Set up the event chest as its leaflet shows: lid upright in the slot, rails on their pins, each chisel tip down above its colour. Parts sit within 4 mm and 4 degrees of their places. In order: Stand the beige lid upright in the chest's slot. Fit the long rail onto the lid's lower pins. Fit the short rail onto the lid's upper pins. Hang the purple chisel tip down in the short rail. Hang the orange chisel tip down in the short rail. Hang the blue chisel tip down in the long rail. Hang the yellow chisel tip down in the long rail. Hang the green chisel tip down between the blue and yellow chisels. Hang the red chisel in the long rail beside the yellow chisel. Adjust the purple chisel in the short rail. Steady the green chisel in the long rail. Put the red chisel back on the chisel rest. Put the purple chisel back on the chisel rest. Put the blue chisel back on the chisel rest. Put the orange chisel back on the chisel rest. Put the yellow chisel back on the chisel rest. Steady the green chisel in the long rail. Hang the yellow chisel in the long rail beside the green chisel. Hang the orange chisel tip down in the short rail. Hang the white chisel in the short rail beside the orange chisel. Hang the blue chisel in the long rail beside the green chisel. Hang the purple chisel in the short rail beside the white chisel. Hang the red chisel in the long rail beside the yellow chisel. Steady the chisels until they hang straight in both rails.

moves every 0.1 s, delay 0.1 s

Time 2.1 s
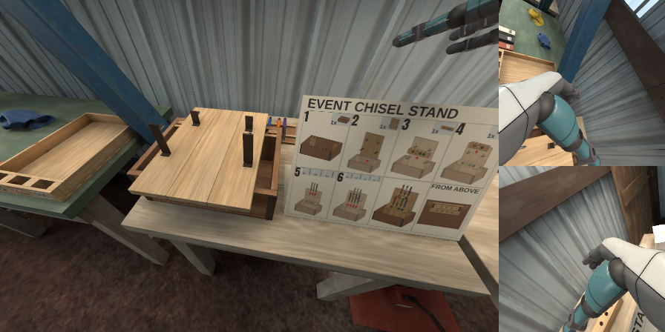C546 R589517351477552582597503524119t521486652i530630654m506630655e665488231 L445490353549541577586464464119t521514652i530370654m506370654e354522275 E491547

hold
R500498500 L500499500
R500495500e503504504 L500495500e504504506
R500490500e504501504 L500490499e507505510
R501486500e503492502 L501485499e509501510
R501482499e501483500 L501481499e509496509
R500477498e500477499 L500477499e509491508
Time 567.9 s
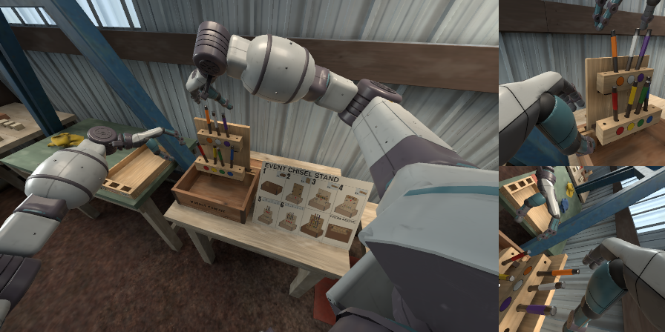C543 R467566411527581552411500546119t521486652i530630653m506630655e584551367 L416619403563577504462535414069t521487653i530398654m506397654e377593269 E468544

R499493496
hold
hold
hold
hold
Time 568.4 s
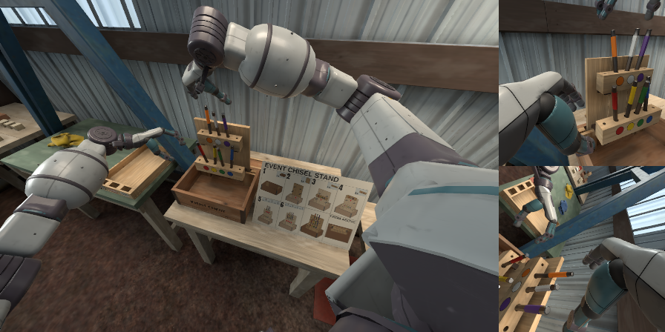C543 R466561408527581552411500546119t521486652i530630653m506630655e583549368 L416619403563577504462535414069t521487653i530398654m506397654e377593269 E468544

R500499499
hold
hold
hold
hold
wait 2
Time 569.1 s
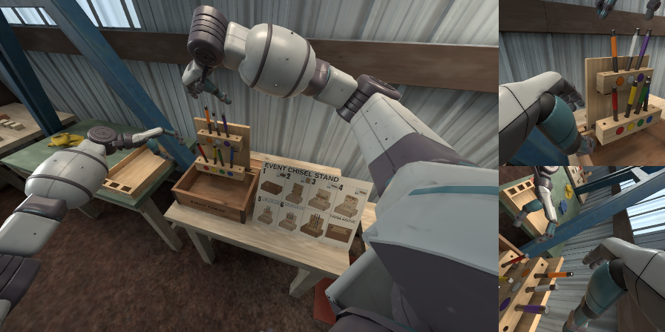C543 R466561408527581552411500546119t521486652i530630653m506630655e583549368 L416619403563577504462535414069t521487653i530398654m506397654e377593269 E468544

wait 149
Rt500504501i500497501
R501499498500497500500i500496501m500496500
R502498496500494500500
R504496492501488500500
R505495489501484500500e524497492
R507494488501481500500
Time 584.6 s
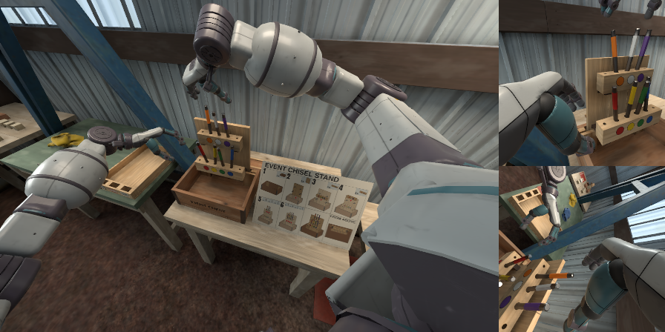C543 R467560406521580556407499536116t521490653i530626654m506626655e586549367 L416619403563577504462535414069t521487653i530398654m506397654e377593269 E468544

R507492488501480500500
R506494487501479500500
R506495487501479501500
R506498487501479501500
R506501485501479501500
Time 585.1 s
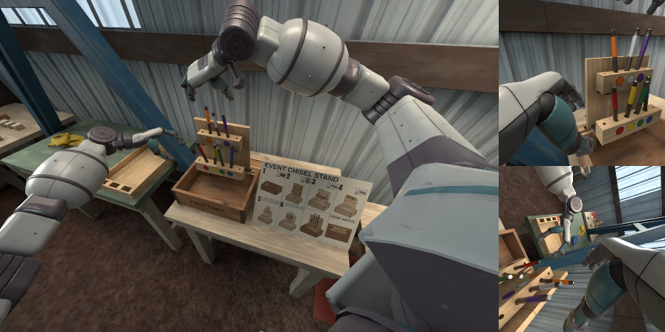C543 R468557400500579562400499501116t521490653i530626654m506626655e599549362 L416619403563577504462535414069t521487653i530398654m506397654e377593269 E468544

R507504483500478500500
R507505483500479500500
R507507483501479500500
R506508483501479500500
R506507483501479500500
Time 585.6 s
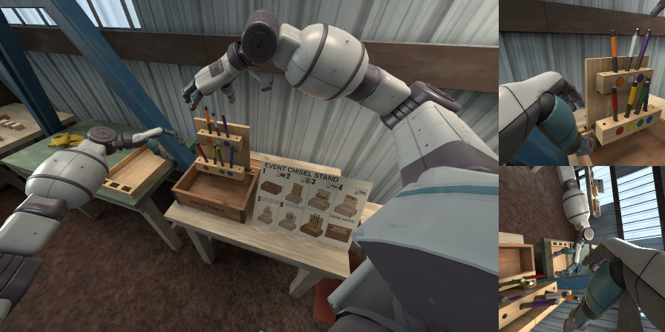C543 R471559391477577559407499465116t521490653i530626654m506626655e610550356 L416619403563577504462535414069t521487653i530398654m506397654e377593269 E468544

R506507483500479501500e515501491
R507508483500479500500
R506508484501479500500
R506507484501478500500
R506507484501478500500
